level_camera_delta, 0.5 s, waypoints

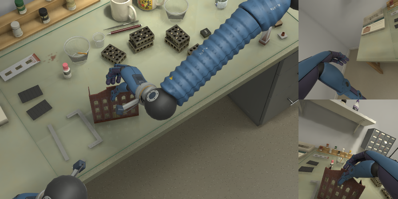R -123 1232 857, -53 81 24, -17 -38 91, 34, tips 15 17 144, 23 65 141, 6 66 141, -10 68 137. L -272 1147 421, 0 100 0, 99 0 -17, 116, tips 15 27 139, 23 -111 142, 6 -111 142, -10 -112 137. Camera 1410, -1 83 55, 100 1 0

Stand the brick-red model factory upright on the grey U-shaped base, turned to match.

R500502500500500500504t500498500i500503501m500502501r500500500 L500500500500500500500
